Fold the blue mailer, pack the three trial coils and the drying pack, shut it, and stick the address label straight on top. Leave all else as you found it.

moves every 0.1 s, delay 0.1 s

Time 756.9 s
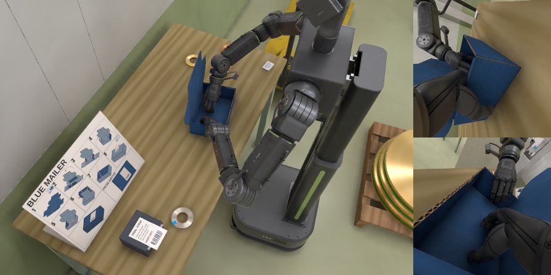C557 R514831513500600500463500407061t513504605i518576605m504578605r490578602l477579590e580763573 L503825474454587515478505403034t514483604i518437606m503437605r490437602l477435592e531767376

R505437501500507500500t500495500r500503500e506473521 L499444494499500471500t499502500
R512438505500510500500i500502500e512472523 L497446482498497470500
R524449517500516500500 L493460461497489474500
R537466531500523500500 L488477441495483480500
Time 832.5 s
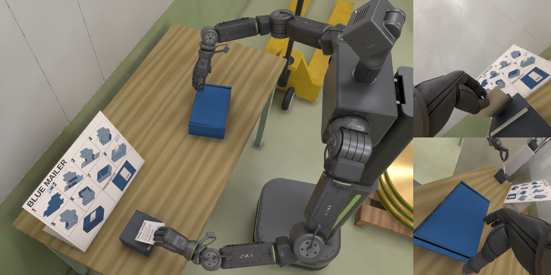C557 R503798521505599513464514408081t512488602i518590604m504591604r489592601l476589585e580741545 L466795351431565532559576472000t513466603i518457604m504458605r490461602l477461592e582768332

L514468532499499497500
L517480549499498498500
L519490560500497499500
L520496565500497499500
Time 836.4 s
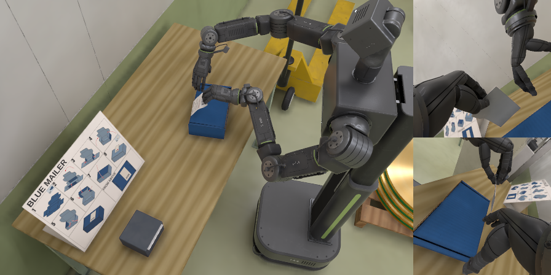C557 R503798522505599513464514408081t512488602i518590604m504591604r489592601l476590585e580741545 L504785487431571514569571486000t513466603i517457604m504458605r490461602l477461592e569783404

B496478505
B494464509
B493455511
B493455511
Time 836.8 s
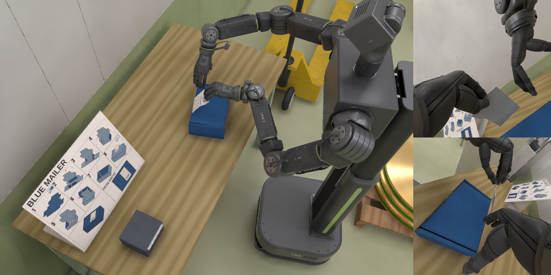C557 R505798528505599514466515407081t512488602i518590604m504591604r489592601l476590585e581741552 L506785493430571513569571488000t513466603i517457604m504458605r490461602l477461592e572783410

L501500501 B494462509
B496476506
hold
hold
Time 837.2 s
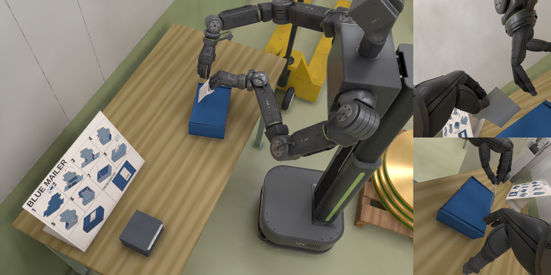C557 R508799540505599513468514406081t512488602i518590604m504591604r489592601l476589585e583741565 L510785506430571511570571488000t513466603i517457604m504458605r490461602l477461592e578783423

hold
hold
hold
hold
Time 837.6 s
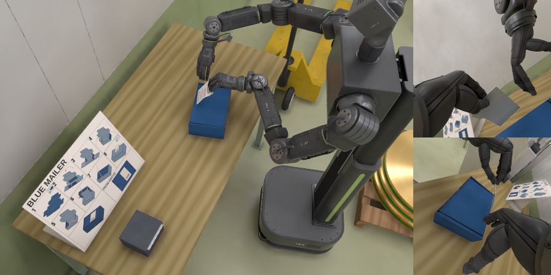C557 R508798538505599514468515406081t512488602i518590604m504591604r489592601l476590585e583741565 L510785503430571511570571489000t513466603i517457604m504458605r490461602l477461592e578783423

hold
hold
hold
hold
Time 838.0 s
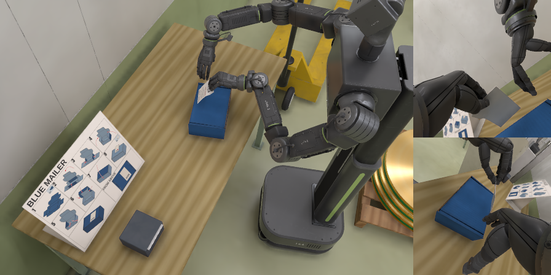C557 R508798538505599514468514406081t512488602i518590604m504591604r489592601l476590585e583741565 L510785504430571511570571489000t513466603i517457604m504458605r490461602l477461592e578783423

Lt499491497
hold
hold
L501505500e496497500
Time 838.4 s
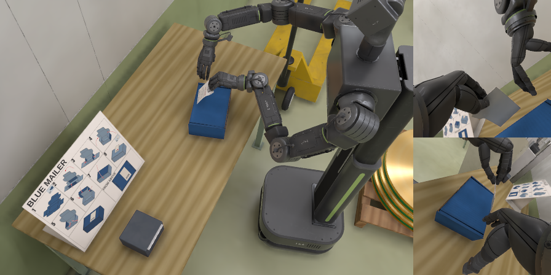C557 R508798539505599513468514406081t512488602i518590604m504591604r489592601l476590585e583741565 L510785504430571511570571489000t512467604i517458604m504458605r490461602l477461592e578783424

R501500498 L501512503e492495500
R501501498 L501516503e490494500
R501502499 L501515502e491495499
R501502499 L501512499e492496498
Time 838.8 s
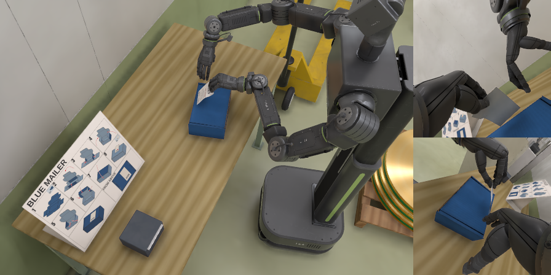C557 R508799538505599513468514406081t512488602i518590604m504591604r489592601l476590585e583741565 L510790506430570511570571489000t512467604i517458604m504458605r490461602l477461592e575781423

L502511498e493496498
R501501499 L508512497500500501500
R501501499 L515515496501500502500
R501502499 L521519496501500504500t500489496i500508497
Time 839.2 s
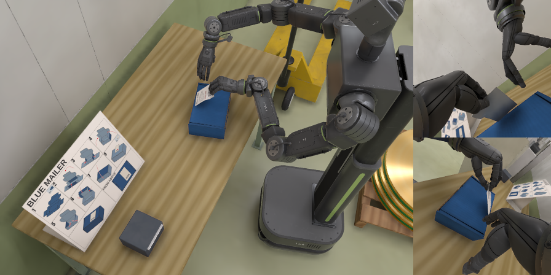C557 R508800538505599513468514406081t512488602i518590604m504591604r489592601l476589585e583741565 L512794505429570511569572489000t512467604i517458604m504458605r490461602l477461592e575781422

L523521496501500505500e517511497
R501501499 L521523496501500505500
R501501499 L518524496501500504500
R501501498 L514523496501500504500
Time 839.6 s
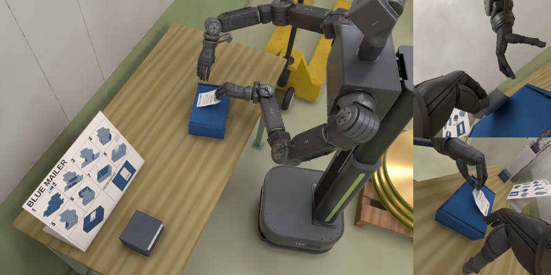C557 R508800538505599513468514406081t512488602i518590604m504591604r489592601l476590585e583742565 L519802504426566512565575490000t512467604i517458605m504458605r490461602l477461592e580785421

L511521497500500504500e504502501
L507517498500500503500e500499502
R501499499 L505513498500500502500
L503508499
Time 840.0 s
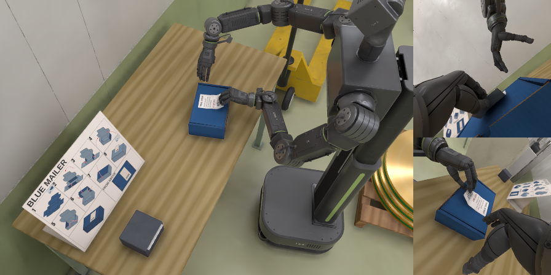C557 R508801538505599513468514406081t512488602i518590604m504591604r489592601l476590585e583742565 L522808504423563512562578490000t512467604i517458605m504458605r490460602l477461592e581785421

L502505499
L501503499
hold
Li500506497m500503499r500503498
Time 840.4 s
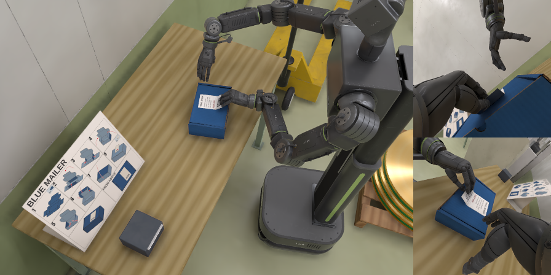C557 R508801538505599513468514406081t512488602i518590604m504591604r489592601l476590585e583742565 L522810504423562512562578490000t512467604i517459604m504458605r490459602l477461592e582785422

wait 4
R501499498
hold
hold
R501499498
hold
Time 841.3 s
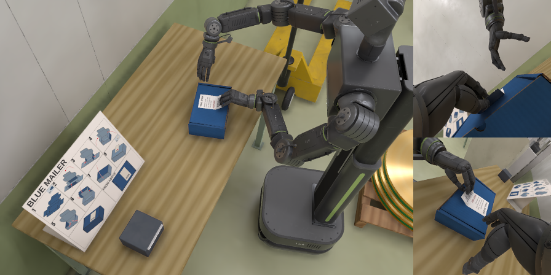C557 R508801538505599513468514406081t512488602i518590604m504591604r489592601l476590585e583742565 L522810504423563512562578490000t512467604i518459604m504458605r489459602l477461592e582785422

hold
L500497498500501500500
L499495498500502500500e501502496
L498493498500503500500e503503495
L498494498500503499500e504503495
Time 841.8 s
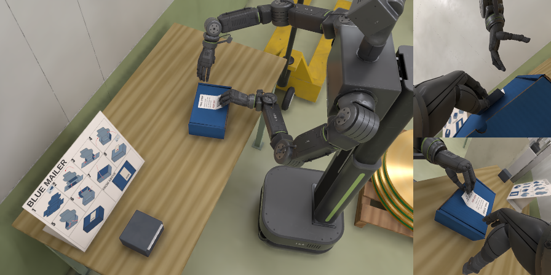C557 R508801538505599513468514406081t512488602i518590604m504591604r489592601l476589585e583742565 L521809504423563514562578489000t513467604i518459604m504458605r490460601l477461592e582786420

L498494498500503499500
L498494498500503499500
L500498498501502500500
L501503498501501501500t501489496r500499501
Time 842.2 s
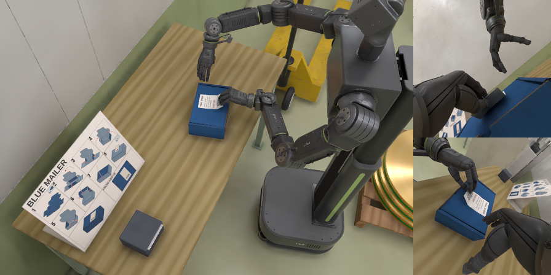C557 R508801538505599513468514406081t512488602i518590604m504591604r489592601l476589585e583742565 L521807504425564516562577486000t513467604i518458604m504458605r490462601l477461592e582786419

L503506498
L502506498
L502504498500500501500r500502499
hold
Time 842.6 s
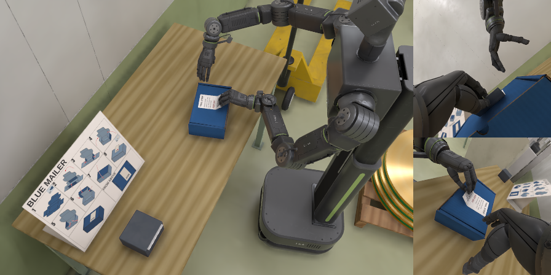C557 R508801538505599513468514406081t512488602i518590604m504591604r489592601l476589585e583742565 L521809503424563517561578487000t513467604i518458604m504458605r490460602l477461592e583786419

hold
hold
R501502486 L500499498t500489496r501504498
R500505473 L500499497
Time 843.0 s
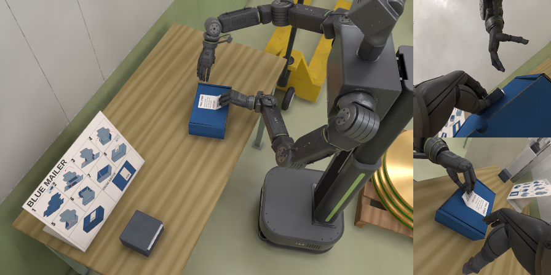C557 R508801538505599513468514406081t512488602i518590604m504591604r489592601l476589585e583742565 L522809503424562516561578487000t513467604i518458604m504458605r489460602l477461592e583786419

R500507462500501500500 L500499496
R500507459
R500507459 L501499496
R500507461 L501499496
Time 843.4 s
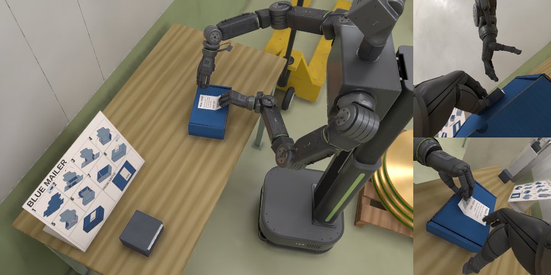C557 R508803526505599514467514407081t512488602i518590604m504591604r489592601l476590585e581744562 L521809503424562516561578486000t513467604i518458604m504458605r489460602l477461592e583787418

R500505473
R501502485
Lr501505497
hold
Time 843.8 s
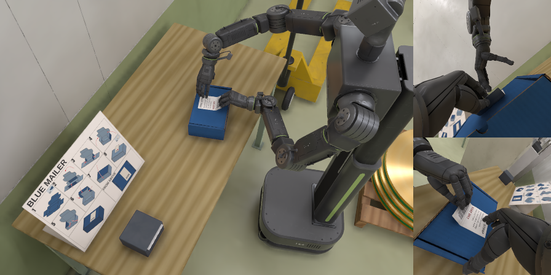C557 R508805518505599513467514407081t512488602i518590604m504591604r489592601l476590585e579746559 L521809502424562517561578486000t513467604i518458604m504458605r489460602l477461592e583787417

hold
R500499496
R500500495
R500503495500501501500
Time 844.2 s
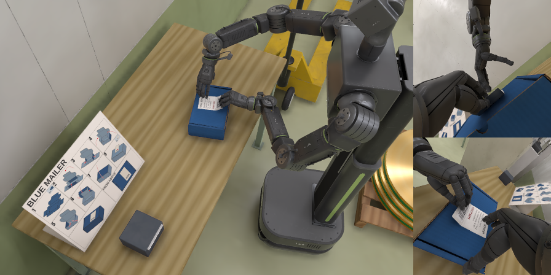C557 R508805517505599513467514407081t512488602i518590604m504591604r489592601l476590585e579746559 L522809502424562517561578487000t513467604i518458604m504458605r489461601l477461592e583787417

R501506496
R501508498
R501509498
R501509499
